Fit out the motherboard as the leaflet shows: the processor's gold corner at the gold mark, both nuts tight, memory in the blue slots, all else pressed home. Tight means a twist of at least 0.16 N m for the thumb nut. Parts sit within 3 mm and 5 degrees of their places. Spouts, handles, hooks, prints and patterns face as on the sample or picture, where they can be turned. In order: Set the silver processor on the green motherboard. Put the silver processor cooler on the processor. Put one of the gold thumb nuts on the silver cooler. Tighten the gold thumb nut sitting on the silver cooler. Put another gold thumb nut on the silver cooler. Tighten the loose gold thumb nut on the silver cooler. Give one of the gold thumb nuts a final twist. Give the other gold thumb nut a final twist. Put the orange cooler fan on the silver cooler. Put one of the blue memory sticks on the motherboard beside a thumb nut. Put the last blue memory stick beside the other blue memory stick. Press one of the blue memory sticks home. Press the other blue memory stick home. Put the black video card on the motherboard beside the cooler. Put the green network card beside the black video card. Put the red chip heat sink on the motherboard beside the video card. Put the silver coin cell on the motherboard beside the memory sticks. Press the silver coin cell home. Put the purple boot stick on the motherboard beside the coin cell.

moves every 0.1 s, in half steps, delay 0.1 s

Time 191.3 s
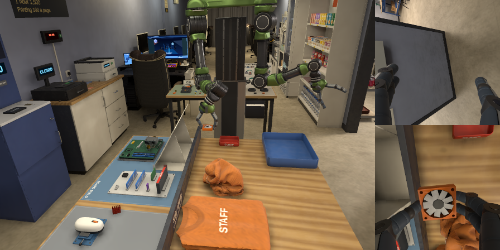C523 R522643589500600497599500488051t500467644i512535646m488535646e520599673 L717622621565562456448578535126t500575645i512426647m488426647e622604684

R499354493463488509500
R501358487458496509500
R500366479457504508500
R499380472455512507500
R499402472459514505500
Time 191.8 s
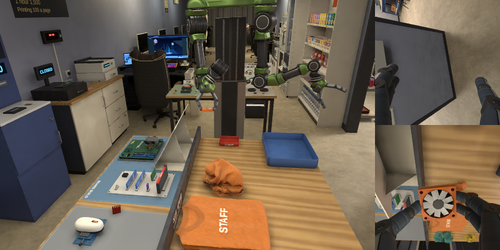C523 R522614587496596471600503495051t500467644i512535646m488535646e521600676 L717622621565562456448578534126t500575645i512426647m488426647e622604684

R498430478466512504500
R500456488476508503500
R500476496486504501500
hold
hold
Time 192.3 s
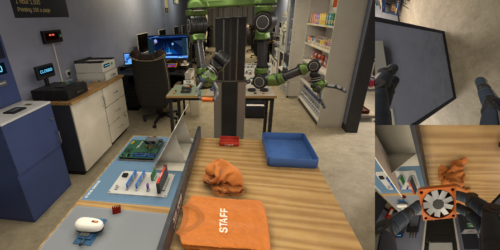C523 R522600582490587452599504487051t500467644i512535646m488535646e522600675 L717622621565562456448578535126t500575645i512426647m488426647e622604684

hold
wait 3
R498502504
hold
hold
hold
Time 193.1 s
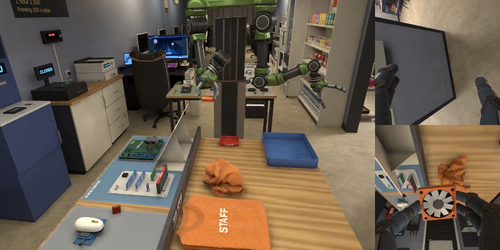C523 R522600581490586451599504487051t500467644i512535646m488535646e522600675 L717622621565562456448578534126t500575645i512426647m488426647e622604684

hold
B499499501
B496495504
B492489509
B488483513
B484478518
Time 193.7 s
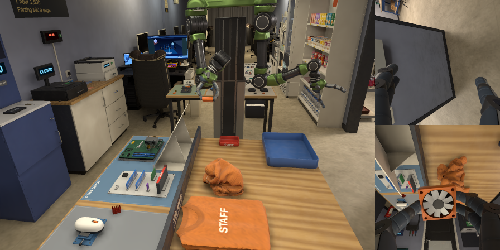C523 R522600582491587451599504488051t500467644i512535646m488535646e521600677 L717623624565562457448578534126t500575645i512426647m488426647e621604687

B480473522
B477467526
B473462530
B470458534
B468454537
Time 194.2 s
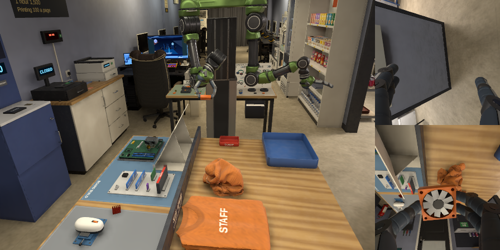C523 R520600592495586450600504497051t500467644i512535646m488535646e511600686 L710622651569562463445578529126t500575645i512426647m488426647e609604704

B466451540
B464447542
B462444544
B460442546
B459441548
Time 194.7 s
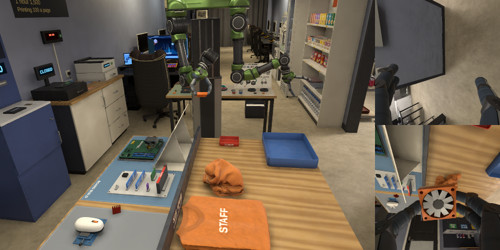C523 R514600608502586450599504512051t500467644i512535646m488535646e491600699 L693623694574562473441578521126t500575645i512426647m488426647e586604732

B459439549
B458439549
B458439549
B459440548
Rt500537486i500465489 B460440547
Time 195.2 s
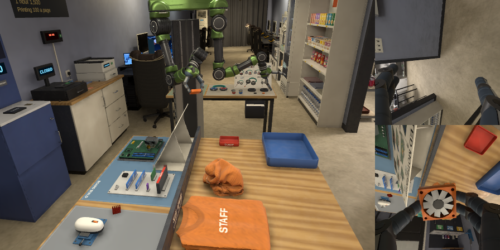C523 R504600625511586451596504529051t500467644i512535646m488535646e466600710 L665622742577562487439578510126t500575645i512426647m488426647e553604760

B460442546
B462445545
B464448542
B466451539
B468455536
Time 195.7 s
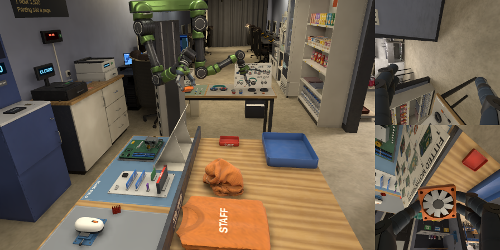C523 R492600639520586454589504545051t500467644i512535646m488535646e440600717 L631622782579562500438579499126t500575645i512426647m488426647e518604780

B471459533
B474463530
B478468526
B481474521
B485479517
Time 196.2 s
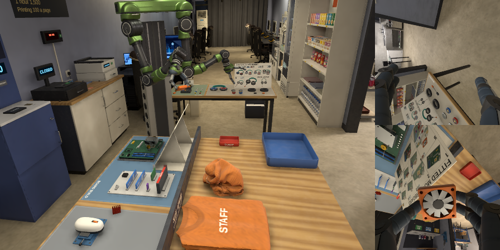C523 R482600648525586456583504555051t500467644i512535646m488535646e422600719 L603622806578562510439579492126t500575645i512426647m488426647e491604791

B488484513
B493490508
B496496504
Rt500536487i500466489 B496495505
B490488511
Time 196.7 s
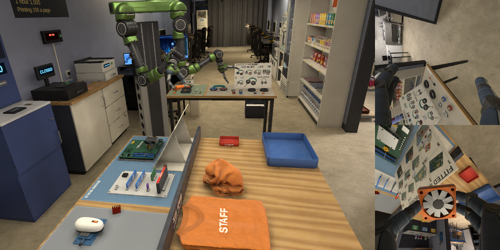C523 R479600651527586457581504559051t500467644i512535646m488535646e415600719 L593622814578562513439579490126t500575645i512426647m488426647e482604794

B482477519
B474468527
B467460533
B463454538
B460450542
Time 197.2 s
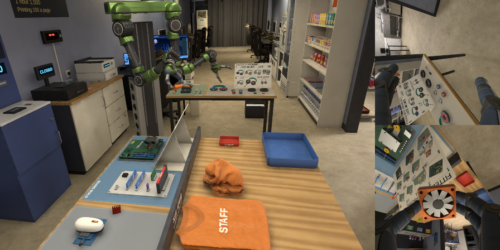C523 R473600657530587460576504565051t500467644i512535646m488535646e403600720 L574623828576562519440578485126t500575645i512426647m488426647e463604800

B460449544
B461450543
B463452540
B466457536
B471464531
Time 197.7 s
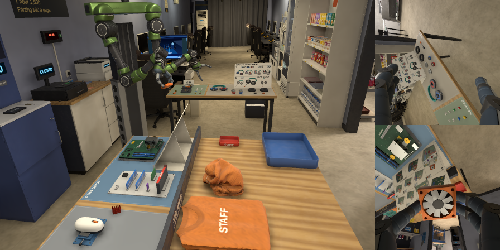C523 R457600667536586465565504576051t500467644i512535646m488535646e379600718 L531622852572562530443578476126t500575645i512426647m488426647e427604807

B477472524
B485481516
B493491508
B497494505
B494488510
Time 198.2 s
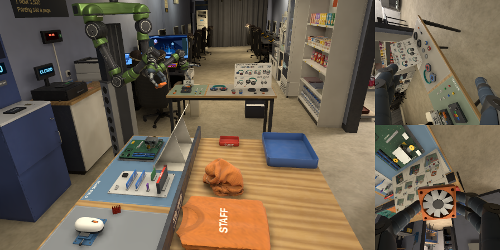C523 R447600671539586468559503581051t500467644i512535646m488535646e367600716 L506621861570562536446579471126t500575645i512426647m488426647e407604808

B489476518
B483464526
B479453533
B476446539
B475441542
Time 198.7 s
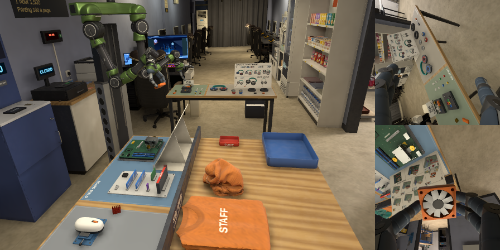C523 R444600671540587470553504585051t500467644i512535646m488535646e357600710 L488623865567562541447578467126t500575645i512426647m488426647e390604804

B474440543
R511502501 B474440544
B476443542
B478448539
B480455533
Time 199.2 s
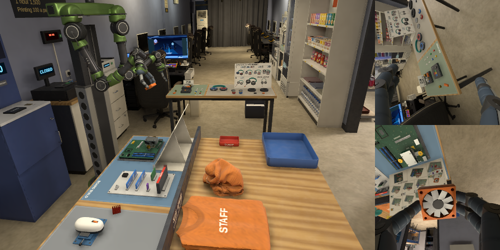C523 R429600667545586478539504592051t500467644i512535646m488535646e339600693 L443622866559562551453578459126t500575645i512426647m488426647e357604792

B483463527
B488473519
B494485511
B498493505
B498491507
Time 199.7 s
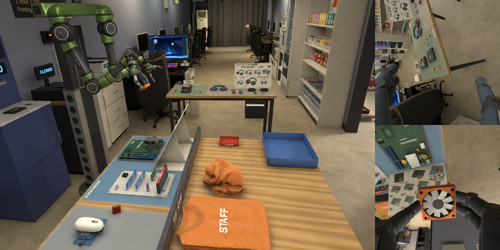C523 R421600664547586482530503595051t500467644i512535646m488535646e330600682 L416621863555562556457579456126t500575645i512426647m488426647e339604782

B497479515
B495465524
B493453530
B491445535
B491438540
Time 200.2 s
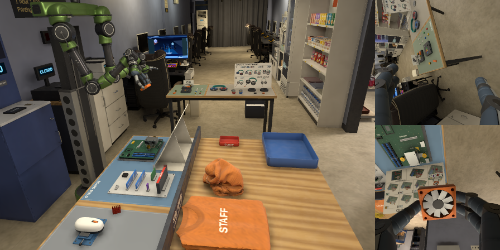C523 R421600662548587484524504597051t500467644i512535646m488535646e327600672 L404623861551563559460578452126t500575645i512426647m488426647e329604772

B491435543
B491436543
B492439541
B493443538
B493450534
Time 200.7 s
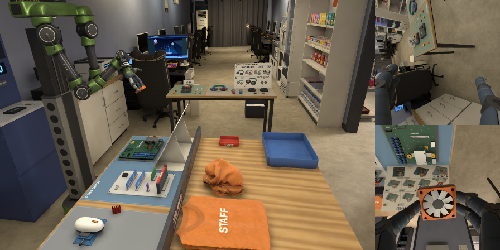C523 R416600649550586492509504600051t500467644i512535646m488535646e322600646 L368622842541562567468579447126t500575645i512426647m488426647e310604746

B494459527
B495470520
B497483512
B499492506
B501490507
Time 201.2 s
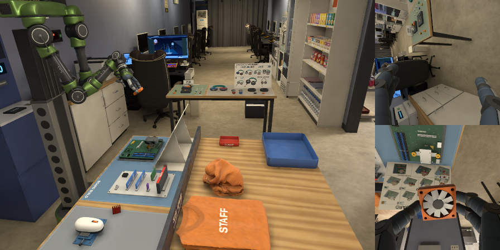C523 R414600641550586497500503600051t500467644i512535646m488535646e322600631 L349621829535562571473579445126t500575645i512426647m488426647e300604729

B503478515
B505463524
B506451532
B507443537
B509438540
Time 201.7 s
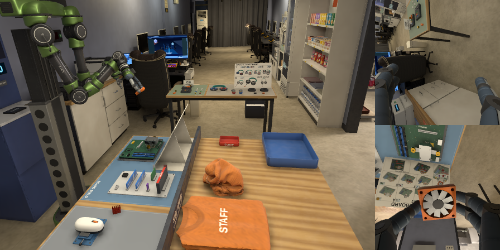C523 R418600639550586500493505600051t500467644i512535646m488535646e326600619 L340623823530563572476578442126t500575645i512426647m488426647e297604715

B509437541
B509440541
B508447537
B507456531
B504467523
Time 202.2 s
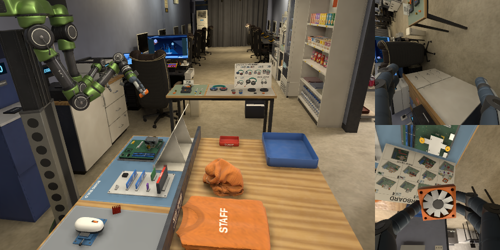C523 R427600626550586508479504598051t500467644i512535646m488535646e338600595 L323622796519562576485579440126t500575645i512426647m488426647e296604686

B502480514
hold
hold
hold
hold
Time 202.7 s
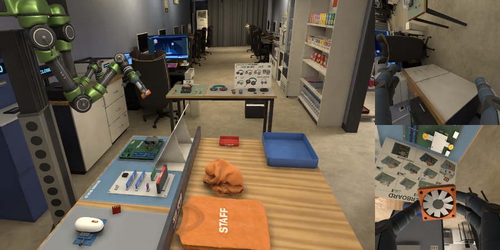C523 R429600623549586510474504597051t500467644i512535646m488535646e342600589 L318622788516562577488579439126t500575645i512426647m488426647e296604678

hold
hold
hold
hold
hold
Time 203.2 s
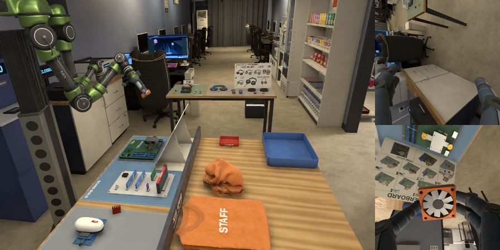C523 R430600624549586510474504597051t500467644i512535646m488535646e342600589 L318622789516562577488578439126t500575645i512426647m488426647e296604678

hold
Rt500535488i500466488m500466488
hold
hold
R498510495501504503500
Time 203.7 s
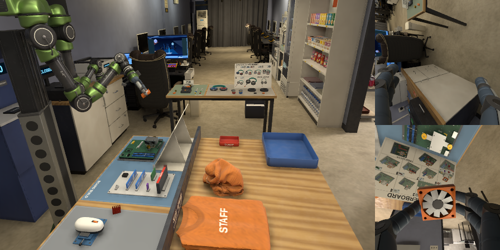C523 R429600624549586510474504597051t500466645i512534646m488534646e342600589 L318623789516562577488578439126t500575645i512426647m488426647e296604678

R496524495501506507500t500537487i500468489m500468489
R491552495502510513500m500468490
R489578496505512516500t500536488
R485604494507514520500m500469490
R483618493508514523500
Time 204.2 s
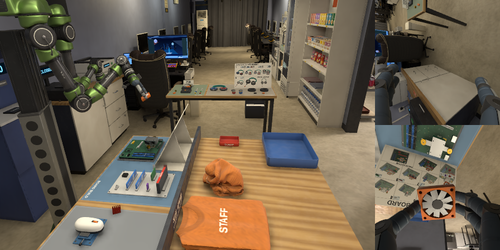C523 R429607624545589508478502598051t500466645i512534646m488534646e342600588 L318622789516562577488578439126t500575645i512426647m488426647e296604678

R484628491511518526500
R484630491512520527500
R487630491511522529500
R488626493510524531500
R492620493506524531500
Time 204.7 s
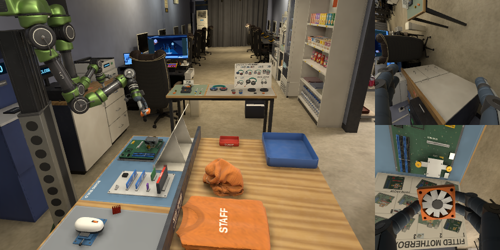C523 R426633623530595510491492599051t500466645i512534646m488534646e341601585 L318622789516562577488578439126t500575645i512426647m488426647e296604678

R495614497503524531500
R496610498499524531500
R496608498494524531500
R496602498490520526500
R499592497491516520500
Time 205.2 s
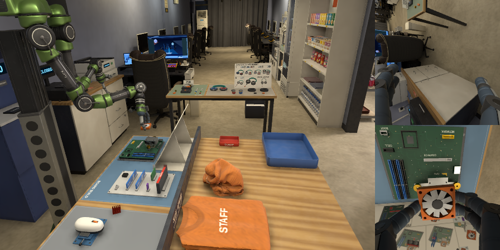C523 R424657623510599508510491599051t500466645i512534646m488534646e348599588 L318622789516562577488578439126t500575645i512426647m488426647e296604678

R499574497493510512500
R497552496
R496530498i500469490
hold
hold
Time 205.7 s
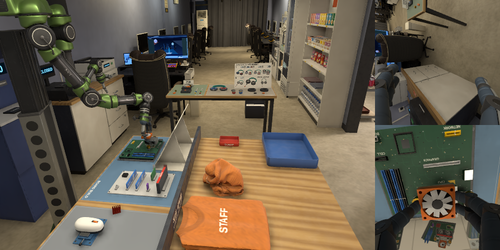C523 R424671622501600503518497598051t500466645i512534646m488534646e356595593 L318622789516562577488578439126t500575645i512426647m488426647e296604678

hold
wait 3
R501496498
hold
hold
R498498499
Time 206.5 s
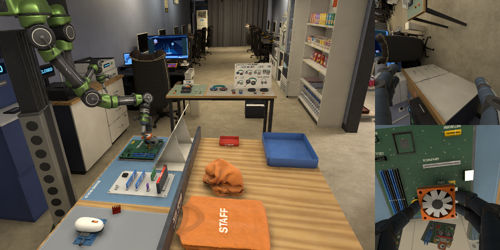C523 R424672622501600503518497598051t500466645i512534646m488534646e356595593 L318622789516562577488578439126t500575645i512426647m488426647e296604678

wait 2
R510498503500498500500
R524498506497498501500
R534498509496498500500
R534498509496498500500
R524498506
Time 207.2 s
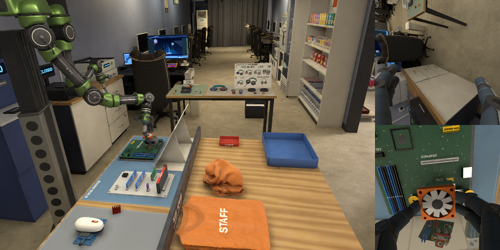C523 R427672624500600502517498598051t500466645i512534646m488534646e360592595 L318622789516562577488578439126t500575645i512426647m488426647e296604678

hold
R503498499
hold
hold
hold
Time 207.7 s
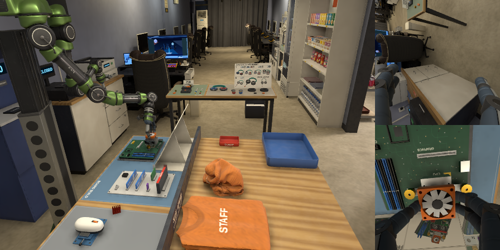C523 R431672625501600501517499599051t500466645i512534646m488534646e363590597 L318622789516562577488578439126t500575645i512426647m488426647e296604678

R498504499
R498510499499500502500
R496516500
R496518498
R496518498
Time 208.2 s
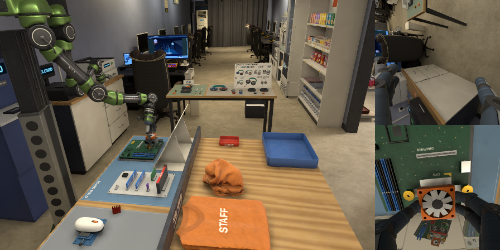C523 R430673625500600500517500599051t500466645i512534646m488534646e364589598 L318622789516562577488578439126t500575645i512426647m488426647e296604678

R499518497
R499520497
R498524499
R496530498
R497536496t500538485i500471492m500471492
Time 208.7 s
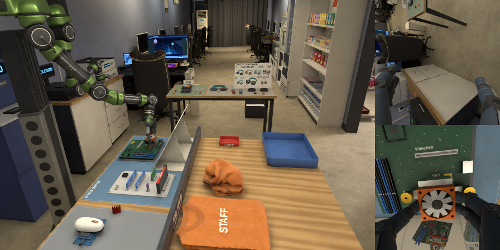C523 R431676625500600500517500599051t500465645i512533645m488533645e366588599 L318622789516562577488578439126t500575645i512426647m488426647e296604678

R497536496
hold
Rt500540484i500469492m500469492
Rt500542483i500468491m500468491
hold
